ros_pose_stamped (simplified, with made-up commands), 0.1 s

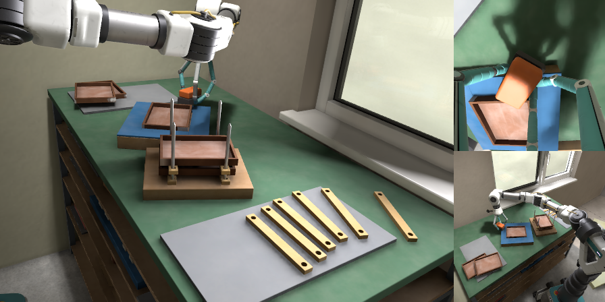R 509 -596 861, -9 11 -99, -70 -72 -2, 36, tips 0 -43 198, 3 13 194, -8 13 194. Base. Camera -730 -481 1290, 88 -17 -44, -15 -98 8
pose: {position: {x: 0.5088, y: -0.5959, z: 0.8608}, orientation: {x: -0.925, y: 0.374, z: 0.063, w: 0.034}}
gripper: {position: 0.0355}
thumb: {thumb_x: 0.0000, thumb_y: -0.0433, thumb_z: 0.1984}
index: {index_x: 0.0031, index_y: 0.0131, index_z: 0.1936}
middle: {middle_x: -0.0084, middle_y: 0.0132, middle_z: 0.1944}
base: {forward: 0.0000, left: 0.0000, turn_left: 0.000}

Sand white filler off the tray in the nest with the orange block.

pose: {position: {x: 0.4983, y: -0.5901, z: 0.8591}, orientation: {x: -0.925, y: 0.373, z: 0.063, w: 0.034}}
gripper: {position: 0.0201}
thumb: {thumb_x: 0.0000, thumb_y: -0.0047, thumb_z: 0.1885}
index: {index_x: 0.0008, index_y: -0.0080, index_z: 0.1887}
middle: {middle_x: -0.0077, middle_y: -0.0137, middle_z: 0.1893}
base: {forward: 0.0001, left: -0.0002, turn_left: 0.001}
